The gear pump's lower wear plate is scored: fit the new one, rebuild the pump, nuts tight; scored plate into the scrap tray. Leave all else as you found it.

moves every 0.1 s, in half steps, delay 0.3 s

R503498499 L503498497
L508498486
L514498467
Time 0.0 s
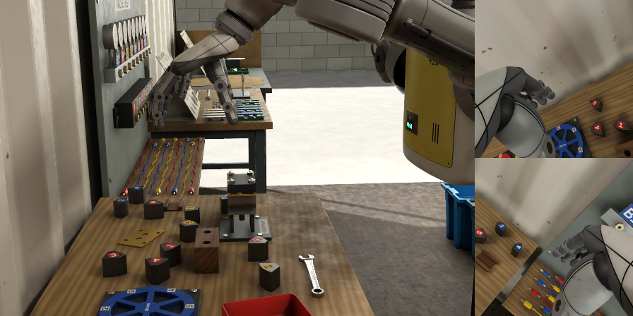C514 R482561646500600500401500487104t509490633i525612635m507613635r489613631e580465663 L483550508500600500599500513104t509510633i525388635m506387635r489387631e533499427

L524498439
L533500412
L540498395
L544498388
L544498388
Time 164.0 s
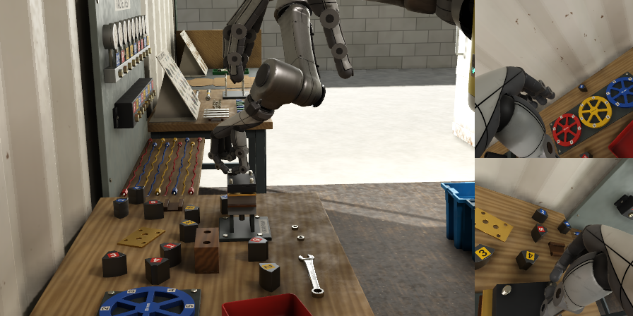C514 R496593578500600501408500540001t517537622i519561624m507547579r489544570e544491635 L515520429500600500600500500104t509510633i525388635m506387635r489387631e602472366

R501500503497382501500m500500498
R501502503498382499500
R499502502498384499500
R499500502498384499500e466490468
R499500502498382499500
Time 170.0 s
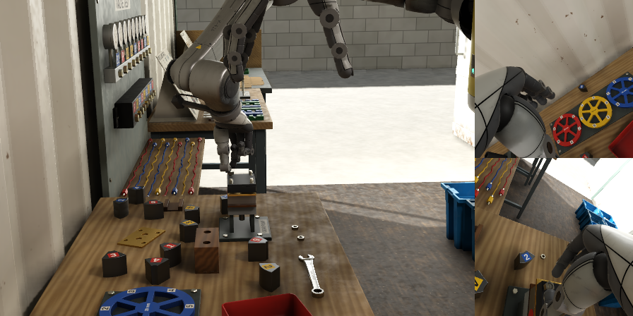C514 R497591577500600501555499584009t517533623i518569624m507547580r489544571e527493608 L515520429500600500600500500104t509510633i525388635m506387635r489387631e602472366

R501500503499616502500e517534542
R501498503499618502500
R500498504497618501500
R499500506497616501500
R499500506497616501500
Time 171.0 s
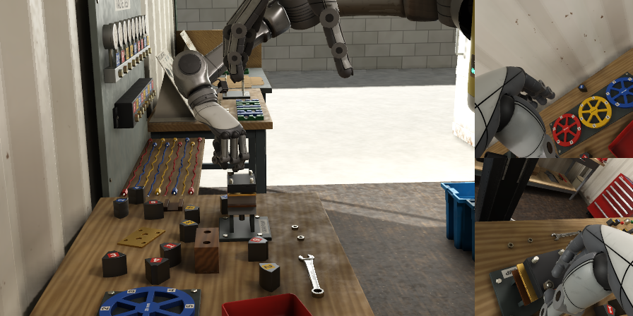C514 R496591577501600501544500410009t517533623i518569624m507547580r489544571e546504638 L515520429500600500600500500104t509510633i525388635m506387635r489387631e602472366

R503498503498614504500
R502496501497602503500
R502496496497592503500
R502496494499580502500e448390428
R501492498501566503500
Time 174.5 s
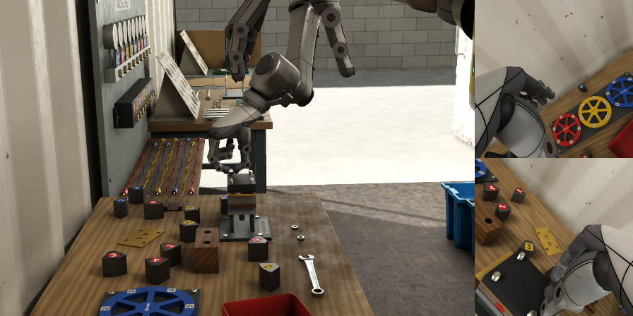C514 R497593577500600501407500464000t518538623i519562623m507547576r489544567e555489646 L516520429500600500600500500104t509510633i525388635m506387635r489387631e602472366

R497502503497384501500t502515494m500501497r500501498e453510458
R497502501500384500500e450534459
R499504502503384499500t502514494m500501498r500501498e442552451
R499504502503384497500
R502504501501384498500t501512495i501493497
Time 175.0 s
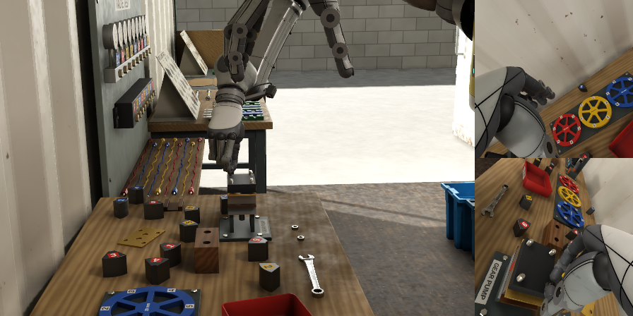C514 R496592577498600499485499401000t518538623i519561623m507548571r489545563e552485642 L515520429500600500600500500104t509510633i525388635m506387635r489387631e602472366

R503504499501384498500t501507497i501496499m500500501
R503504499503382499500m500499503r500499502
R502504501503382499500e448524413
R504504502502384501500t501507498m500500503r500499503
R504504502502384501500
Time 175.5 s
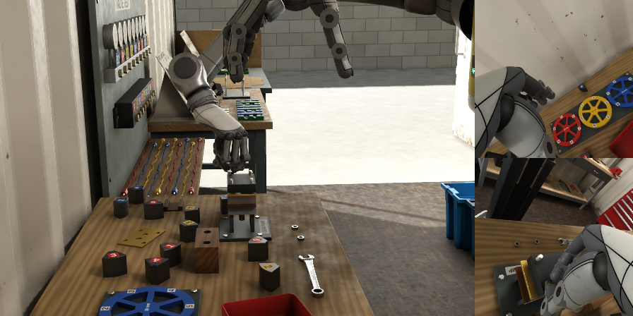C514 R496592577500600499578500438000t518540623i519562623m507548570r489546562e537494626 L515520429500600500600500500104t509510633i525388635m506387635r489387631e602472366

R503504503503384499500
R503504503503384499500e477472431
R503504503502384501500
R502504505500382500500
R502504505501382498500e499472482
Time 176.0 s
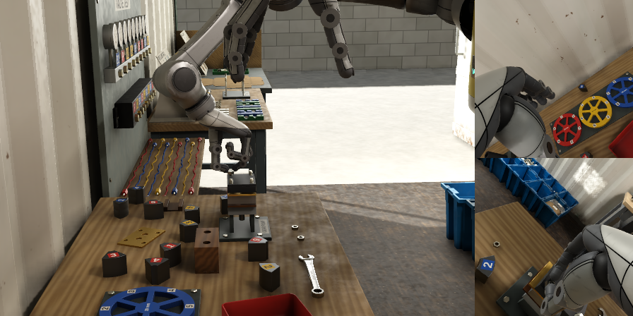C514 R497592577500600499589500546000t518540623i519563623m507548573r489544565e527491605 L515520429500600500600500500104t509510633i525388635m506387635r489387631e602472366

R502504505503384499500
R500504504502384501500
R499504506500384500500
R500504504500384500500e517476531
R500504504500384500500
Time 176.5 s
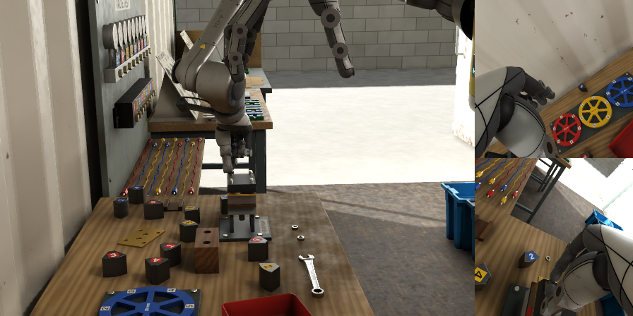C514 R497592577500600500504500600000t518539623i519562623m507548573r489544565e527480600 L515520429500600500600500500104t509510633i525388635m506387635r489387631e602472366

R500504504500382500500e531488570
R498504504500382500500t501508497i500497500m500499501r500500501e538492579
R499504502500384500500e548498590
R501502503500386500500e563514607
R501502503500398500500e566528609
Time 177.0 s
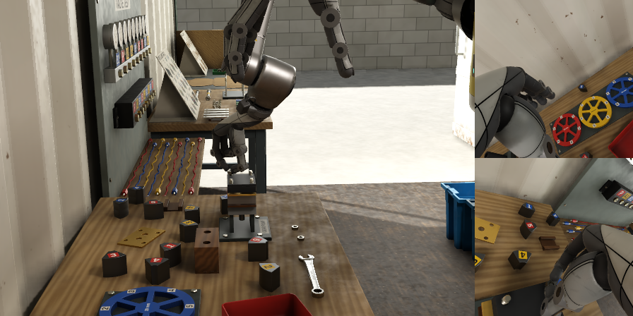C514 R497592578500600501421500561000t518539623i519562623m507548573r489544565e532474610 L515520429500600500600500500104t509510633i525388635m506387635r489387631e601472367

R501500503499416502500e552522577
R501500503497450501500
hold
hold
hold
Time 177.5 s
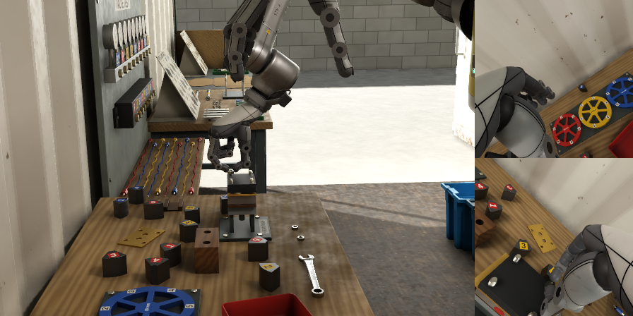C514 R497592578500600501402500478000t518539623i519561623m507547574r489544566e547476634 L515520429500600500600500501104t509510633i525388635m506387635r489387631e602472366

R502498501500500500500
hold
R502500501
Rt501509496
Rt501508497m500501499r500500499
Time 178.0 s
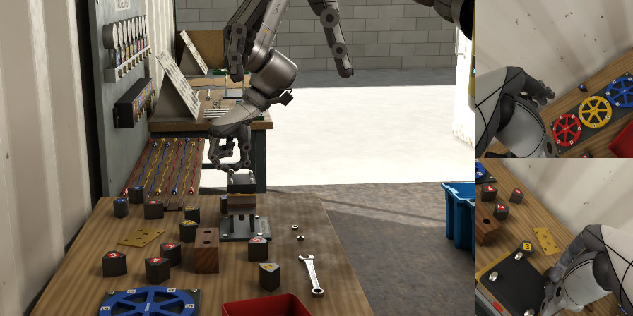C514 R497592578500600501403500475000t518539623i519562624m507547574r489544566e548476635 L515520429500600500600500500104t509510633i525388635m506387635r489387631e602472366

R500500500500498500500t500503499i500498500m500500499
R500502500500494500500t500499500i500501500m500500501r500500501e499508502
R500502500500496500500m500499501r500500501e501514507
R500502500500504500500t500499500i500502500e502516510
R502498501500510500500t500499500i500502500
R504496502500514500500t500498500i500503500
R503492499499536502500t499494500i499506500m500500501r500500501
R503492499500564500500t499495499m500500503r500499503
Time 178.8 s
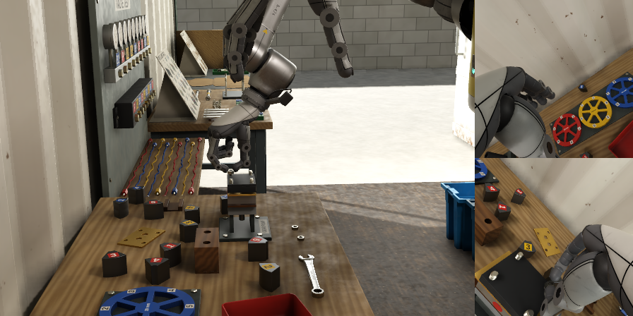C514 R496592578500600501403500474001t517537623i519562624m507546575r489544566e549477637 L515520429500600500600500500104t509510633i525388635m506387635r489387631e602472366

R503496499500590500500m500501504r500499504e457530462
R504498500500606500500m500501504
R503498499502614501500r500500502e439536430
R503500499502618501500t500501500
R503500499502620501500
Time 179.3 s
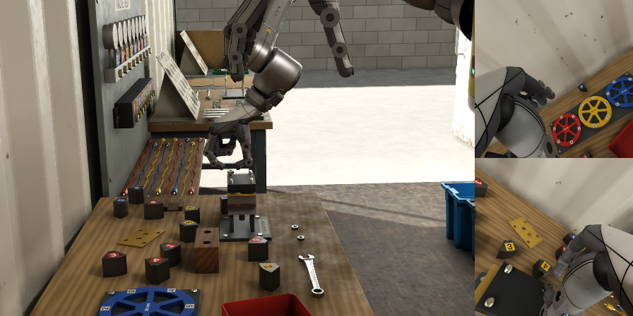C514 R496591578500600500404500527010t517532622i518569624m507547578r489543570e542484631 L515520429500600500600500501104t509510633i525388635m506387635r489387631e602472366

R504500500501620498500e457540434
R503500499501618498500
R503498499501618498500
R503500499500618500500e484548471
R502500501500618500500
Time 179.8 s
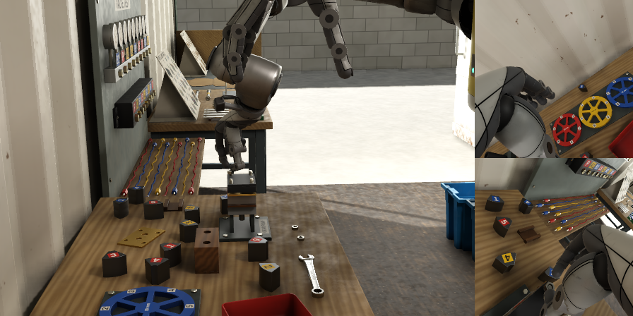C514 R497591578500600500478500597009t517533622i518569624m507547580r489544571e531494616 L515520429500600500600500500104t509510633i525388635m506387635r489387631e602472366

R502500501500616500500
R501500503500616500500
R501500503500618500500
R501500503498616499500
R500500504497618501500
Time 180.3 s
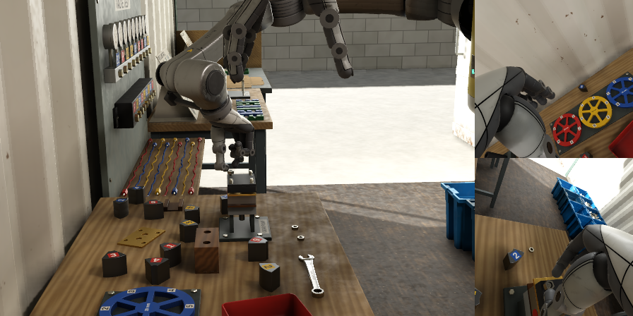C514 R497591577500600500575500566009t517533622i518569624m507547580r489544571e530506614 L515520429500600500600500500104t509510633i525388635m506387635r489387631e602472366

R500500504497618501500
R500500504499618502500
R502500505499616502500
R502498505497616501500
R503498503497618503500
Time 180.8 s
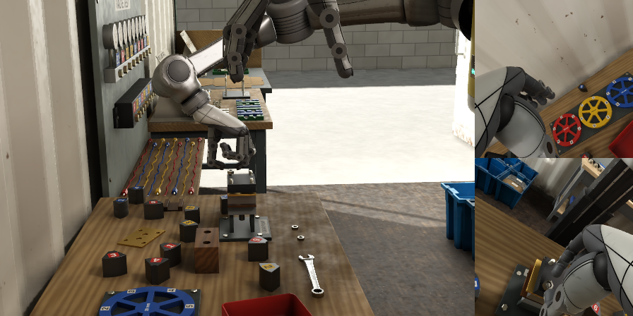C514 R496591577501600500597499476009t517533622i518569624m507547580r489544571e536513624 L515520429500600500600500500104t509510633i525388635m506387635r489387631e602472366

R501500503498618504500
R501504503498618504500
R501504503498608504500
R504504502497590503500
R503500499497556503500
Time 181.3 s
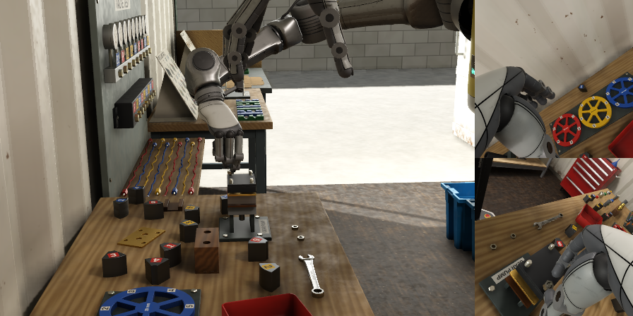C514 R496591577501600501526501404009t517533622i518569624m507547580r489544571e553514645 L515520429500600500600500500104t509510633i525388635m506387635r489387631e602472366

R503498499498524504500
hold
hold
hold
hold
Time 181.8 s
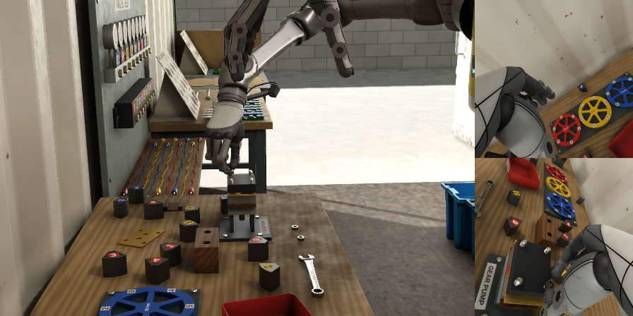C514 R496592578500600500461500408009t517533622i518569624m507547580r489544571e563508653 L515520429500600500600500500104t509510633i525388635m506387635r489387631e602472366

hold
R504498502
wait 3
R503504499500498500500t500503500i500497500
R503508499501498498500t501505500i501495500
R503506499501498498500t501505500
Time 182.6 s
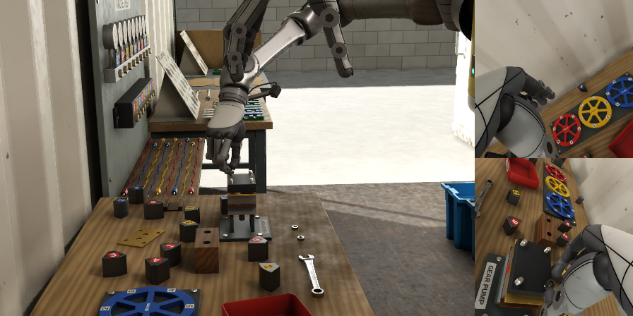C514 R496592578499600500461500408009t517533622i518569624m507547580r489544571e563508653 L515520429500600500600500500104t509510633i525388635m506387635r489387631e602472366

R501502498500496500500t501505500i501495500
R503500499500494500500t500502500i500495500
R503498499500494500500t500501500i499500500
R503498499500486500500t500504498i500497498
R500498500500472500500t501508497i501494496m500500497r500500497
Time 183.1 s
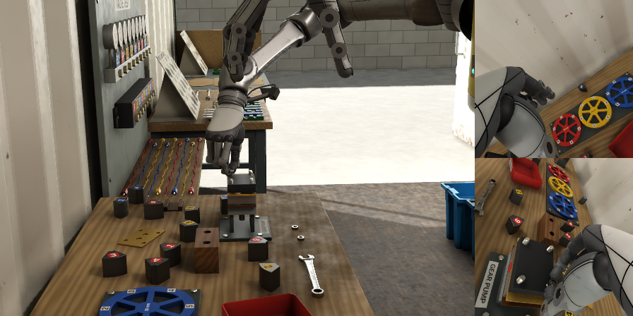C514 R496594578500600500464500407002t517537623i519564624m507547580r489544571e562509653 L515520429500600500600500500104t509510633i525388635m506387635r489387631e602472366

R500500500500438500500t501510497i502491496
R501500498500402500500t501509497m500500496r500500497
R502498496500384500500t500508497m500500497r500500497
R502498496500380500500t500508497m500500497r500500497
R503498497502380501500t500508497m500500497r500500497
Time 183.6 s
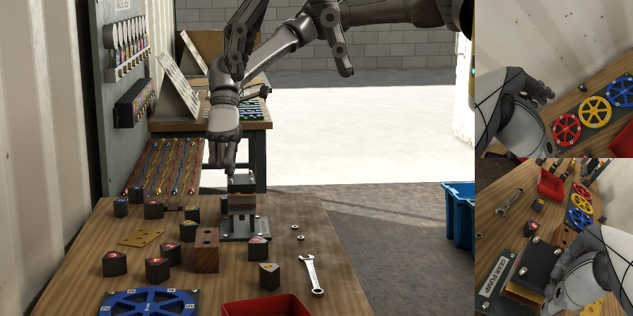C514 R496594578500600500497500400000t518539622i519563623m507547577r489544568e560513650 L515520429500600500600500500104t509510633i525388635m506387635r489387631e602472366

R503498497503380499500t500508497m500500497r500501497e421494405
R505498498503380499500t500508497m500500497r500501497
R505498498503380499500t500508497m500500497r500501497
R505498498504382500500t501508498m500500497
R504498500504380502500
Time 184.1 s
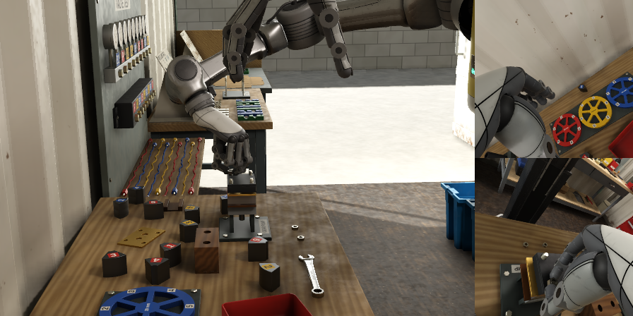C514 R497594577499600499592500460000t518538622i519563623m507547571r489545563e538516627 L515520429500600500600500500104t509510633i525388635m506387635r489387631e602472366

R504498500504380502500t501509498m500501498r500501499
R504498500504380502500
R504498502503380499500
R504498502503380499500e491452485
R504498502502380501500
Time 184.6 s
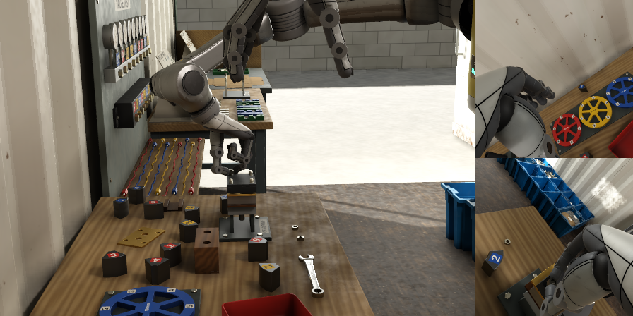C514 R497594577499600499585501553001t518539622i519563623m507548568r489545561e531511616 L515520429500600500600500500104t509510633i525388635m506387635r489387631e602472366

R503498503501380503500t500508497r500501499
R503498503501380503500
R503498503500380500500
R501498503500380500500e529452543
R500498504499378502500
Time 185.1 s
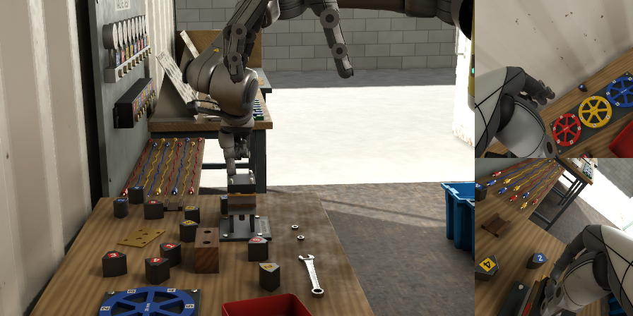C514 R497594577500600500493500600000t518539622i519563624m507548568r489546560e530498615 L515520429500600500600500500104t509510633i525388635m506387635r489387631e602472366

R501498503499380502500
R501498503499386502500e553462564
R501496503499412502500
R502492501497440501500
R502488501498462499500
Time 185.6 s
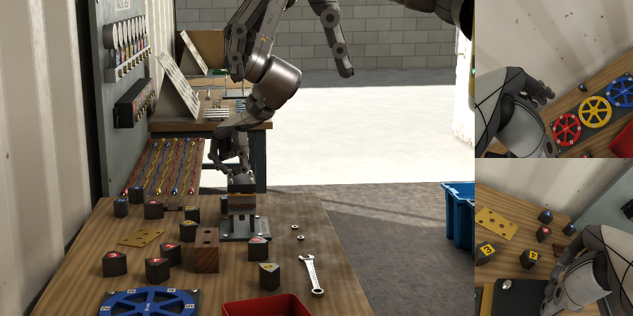C514 R497594578500600501405500532001t518539622i519563624m507548568r489547560e542485631 L515520429500600500600500500104t509510633i525388635m506387635r489387631e602473366

R502484501498476499500
R502482501500486500500
R502480501
R502484501497498501500
Rt500508498
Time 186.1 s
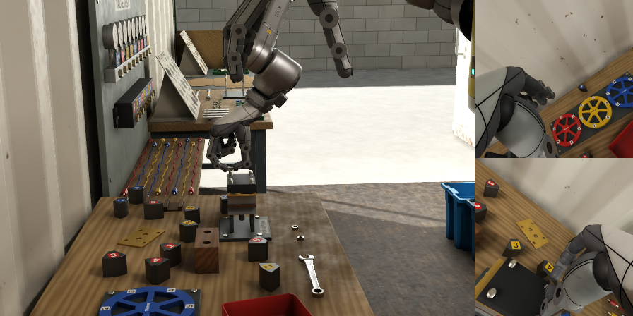C514 R497591578500600501400500497001t518539622i519563624m507548568r489547560e548479636 L515520429500600500600500500104t509510633i525388635m506387635r489387631e602473366

Rt500508498
R502500501500500500500t500508498
Rt500508497
hold
R509498499500512500500
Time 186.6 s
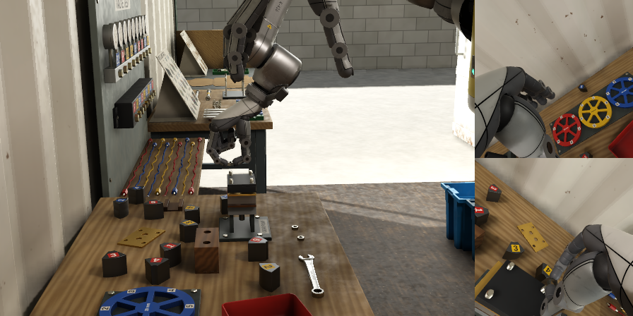C514 R497589578500600500400500496001t518539622i519563624m507548568r489547560e549478637 L515520429500600500600500500104t509510633i525388635m506387635r489387631e602473366

R520498498500530500500
R534500491500558500500e469518471
R549500486500586500500t500508497e449528447
R557500483503604499500t500508497e438540432
R563500481503612499500t500508498e438546428
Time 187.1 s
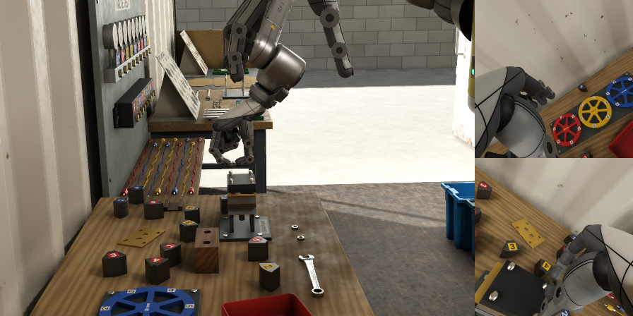C514 R499589577500600499401500511001t518539622i519563624m507548568r489547560e548479636 L515520429500600500600500500104t509510633i525388635m506387635r489387631e602473366

R565500480503614499500t500508498e445552426
R564498482503614499500t500508498
R564500484501616498500t500508497
R564500484501616498500t500508497
R562504483501616498500t500508497
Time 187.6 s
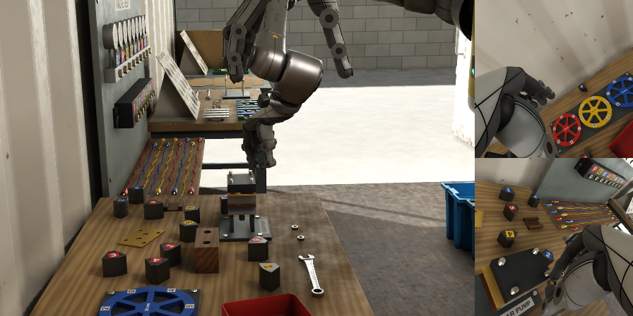C514 R514589573499600499452500588001t518539623i519563624m507548568r489547560e535489621 L515520429500600500600500500104t509510633i525388635m506387635r489387631e602472366

R557506483499614497500t500508497e503552508
R551510487499616497500t500508497e513544525
R546514489498616499500t500508497
R539522491498616499500t500508497
R534526493498616499500t500508498
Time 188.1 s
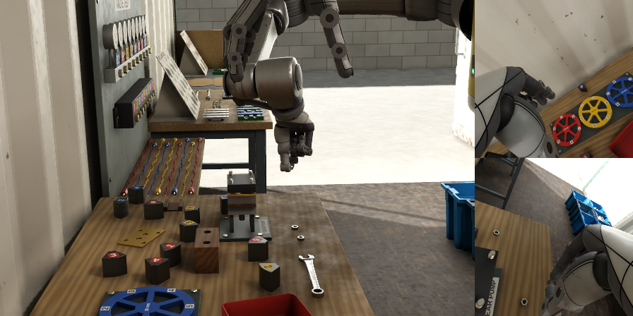C514 R531590567500600500560500580001t518539622i519563624m507548568r489547560e532505619 L515520429500600500600500500104t509510633i525388635m506387635r489387631e602472366

R528534495498618499500t500508498
R521540496498618499500t500508498
R513548499498618499500t500508497
R508554501497616501500t500508497e575526574
R505560504497616503500t500508497
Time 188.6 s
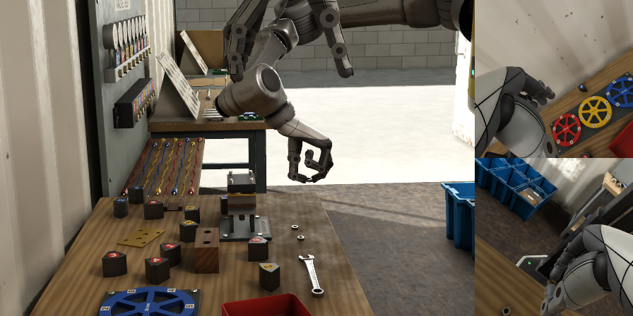C514 R539598565500600501599500488001t518539623i519563624m507548568r489547560e544516635 L515520429500600500600500500104t509510633i525388635m506387635r489387631e602473366

R500562504497616503500t500508497
R500562504497612501500t500508497
R500556504499606502500t500508497
R500550504498582504500t500508497
R501542503498546504500t500508498
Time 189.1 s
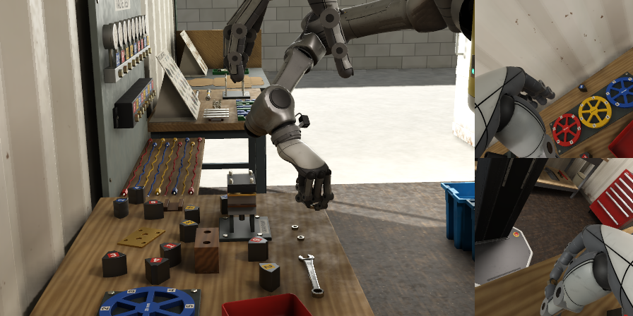C514 R539613565501600501540500408001t518539622i519563624m507548568r489547560e563523651 L515520429500600500600500500104t509510633i525388635m506387635r489387631e602472366

R499530502498518504500t500508498
R502514501499506502500t500508497
R502502501t500508497
Rt500508497
Rt500508497
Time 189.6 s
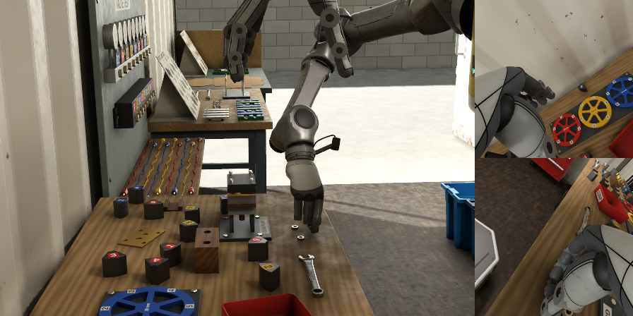C514 R539623566500600500501500400001t518539622i519563624m507548568r489547560e568526654 L515520429500600500600500500104t509510633i525388635m506387635r489387631e602472366

Rt500504499i500496498
Rt500500501i500499500
Rt500499500i500501500
hold
Rt500499499i500501499
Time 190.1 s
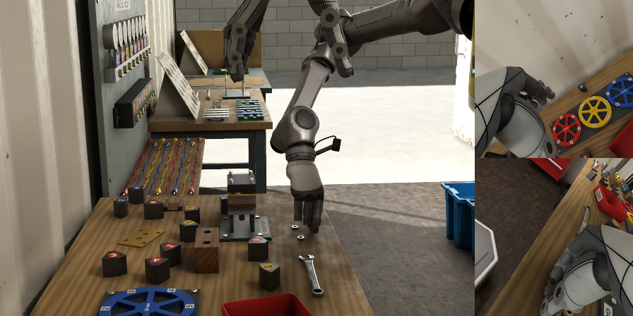C514 R539623566500600500501500400001t518538623i519564624m507548568r489547560e568526654 L515520429500600500600500500104t509510633i525388635m506387635r489387631e602472366

Ri500501500
Rt499495500i499505500m500500501r500500501
Rt499495500i499505500m500499506r500498505
Rm500498508
Ri500501500m500498508r500499506
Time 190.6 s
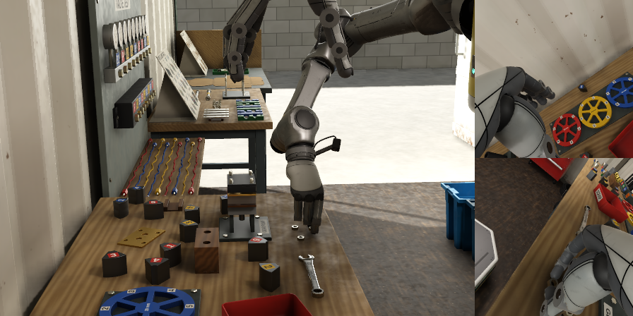C514 R539623566500600500501500400005t517536622i519566624m507548568r489547560e568526654 L515520429500600500600500500104t509510633i525388635m506387635r489387631e602472366

R502490501m499500506r500499506
R502476501m499501504r500499505
R502466501r500499504
R503464499
R503472499m500500501
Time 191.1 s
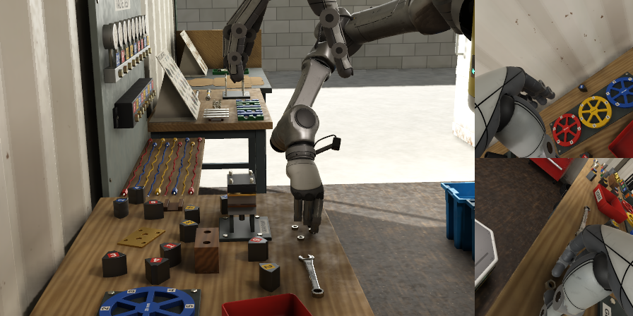C514 R539622566500600500501500400010t517532622i518570624m507547578r489544568e568525654 L515520429500600500600500500104t509510633i525388635m506387635r489387631e602472366

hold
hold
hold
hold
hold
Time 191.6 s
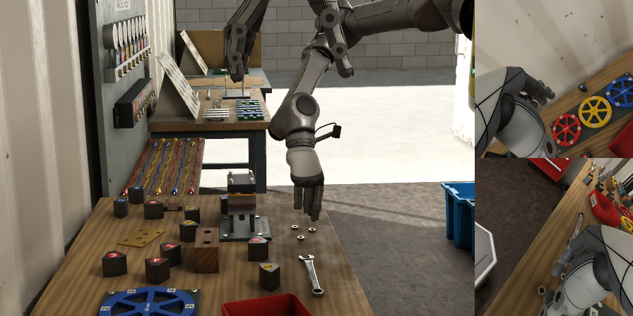C514 R539615566500600500501500400011t517532622i518570624m506547580r489544571e569520655 L515520429500600500600500500104t509510633i525388635m506387635r489387631e602472366

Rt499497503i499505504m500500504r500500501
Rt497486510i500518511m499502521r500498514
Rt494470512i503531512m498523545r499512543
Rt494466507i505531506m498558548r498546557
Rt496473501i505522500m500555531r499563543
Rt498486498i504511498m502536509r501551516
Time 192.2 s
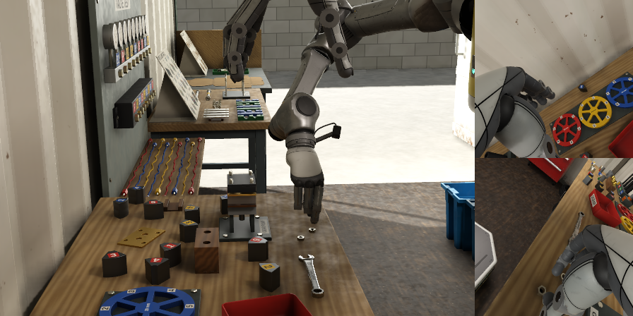C514 R539615566500600500501500400026t514523630i518583633m506547594r489541581e569521655 L515520429500600500600500500104t509510633i525388635m506387635r489387631e602472366

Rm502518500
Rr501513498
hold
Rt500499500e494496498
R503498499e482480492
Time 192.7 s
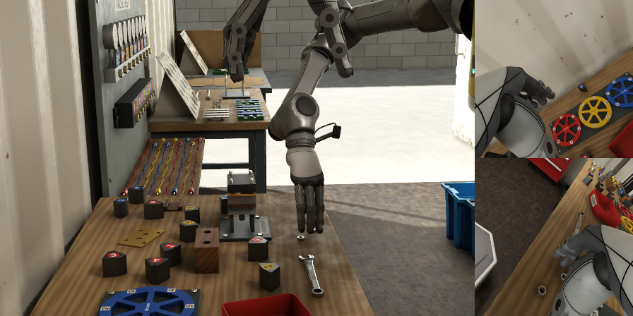C514 R539615566500600500501500400104t509491633i524612635m506610635r489606632e569521655 L515520429500600500600500500104t509510633i525388635m506387635r489387631e602472366

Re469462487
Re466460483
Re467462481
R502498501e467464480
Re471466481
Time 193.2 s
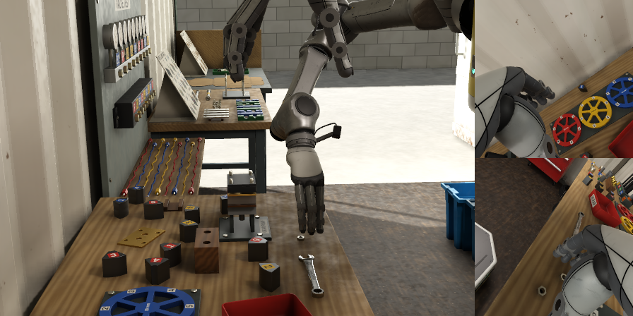C514 R539615565500600500501500400104t509490633i524612635m506613635r489613631e563514653 L515520429500600500600500500104t509510633i525388635m506387635r489387631e602472366

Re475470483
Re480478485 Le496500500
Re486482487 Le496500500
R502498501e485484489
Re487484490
